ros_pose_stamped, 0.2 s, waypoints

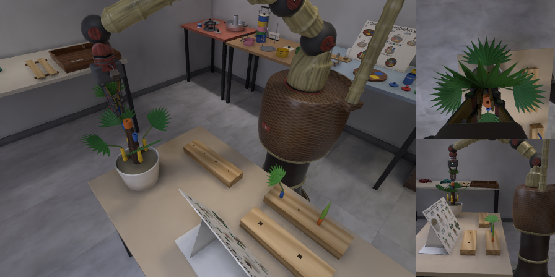R 815 -113 352, 0 0 -100, -96 -29 0, 12. Camera 797 706 827, -30 -71 -64, -92 39 0
pose: {position: {x: 0.8154, y: -0.1134, z: 0.3520}, orientation: {x: -0.804, y: 0.595, z: -0.001, w: 0.001}}
gripper: {position: 0.0120}

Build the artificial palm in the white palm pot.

pose: {position: {x: 0.8138, y: -0.1125, z: 0.3512}, orientation: {x: -0.804, y: 0.595, z: -0.001, w: 0.000}}
gripper: {position: 0.0076}
